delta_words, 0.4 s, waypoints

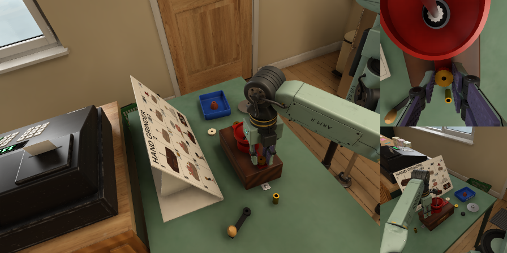R 106 563 423, 0 100 0, 98 0 17, 25. Base. Camera 672, -12 69 72, 98 17 0

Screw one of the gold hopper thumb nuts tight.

R right 1 up 1 cw 57 close 25 B500501500
